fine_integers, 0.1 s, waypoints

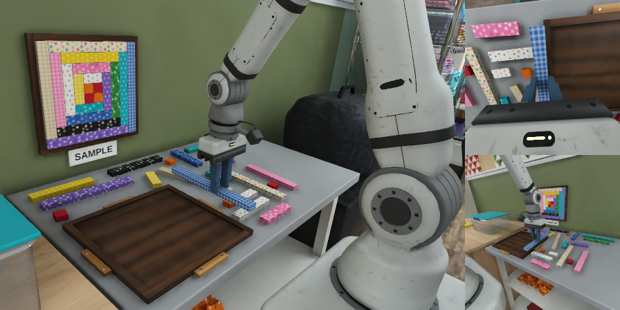R 445 -7 73, 0 -1 -100, -7 100 -1, 24. Base. Camera -43 513 434, 61 -70 -37, -72 -69 9
44518,-660,7290,-1064,31371,-213,2398,0,0,0

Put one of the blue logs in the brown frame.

43645,3219,5922,-1052,31322,-59,1970,13,1,-3
